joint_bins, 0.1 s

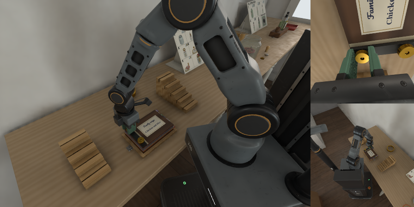R joints 30 31 120 -1 29 118, 393 -196 922, -1 0 -100, -54 84 1, 25. Torso joints 575. Base. Camera 371 247 1445, -15 -73 -67, -98 21 -1

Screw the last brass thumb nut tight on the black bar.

129 128 128 130 127 167 96 128 128 128 128
